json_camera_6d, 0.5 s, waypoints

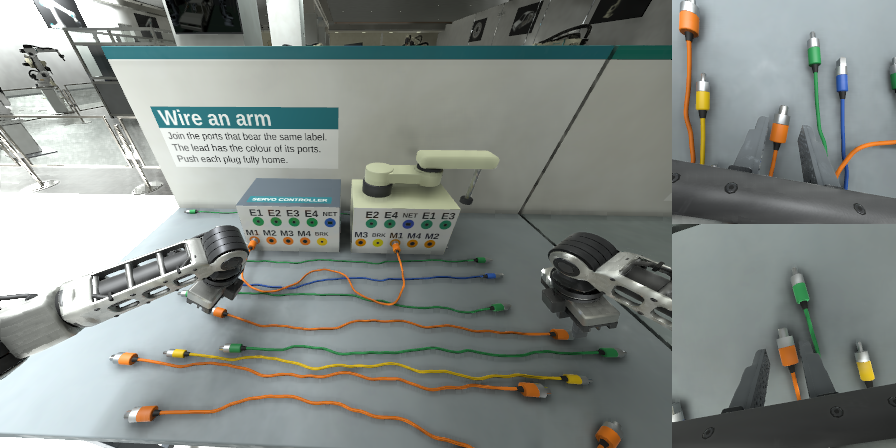R 492 206 468, 45 74 50, -7 59 -81, 33. L -278 174 510, -44 64 63, 27 -57 77, 33. Base. Head 3 36. Camera 498, 0 -81 -59
{"right": {"position": [0.492, 0.206, 0.468], "rotation": [0.890, -0.329, -0.315, -0.068, 0.587, -0.806], "gripper": 0.033}, "left": {"position": [-0.278, 0.174, 0.510], "rotation": [-0.856, -0.512, -0.073, 0.275, -0.570, 0.775], "gripper": 0.033}, "base": [0.000, 0.000, 0.000], "head": [0.048, 0.631]}

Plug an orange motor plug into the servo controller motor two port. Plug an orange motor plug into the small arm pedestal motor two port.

{"right": {"position": [0.492, 0.235, 0.488], "rotation": [0.892, -0.349, -0.287, -0.031, 0.587, -0.809], "gripper": 0.033}, "left": {"position": [-0.276, 0.204, 0.530], "rotation": [-0.859, -0.504, -0.084, 0.260, -0.571, 0.779], "gripper": 0.033}, "base": [0.000, 0.000, 0.000], "head": [0.048, 0.631]}
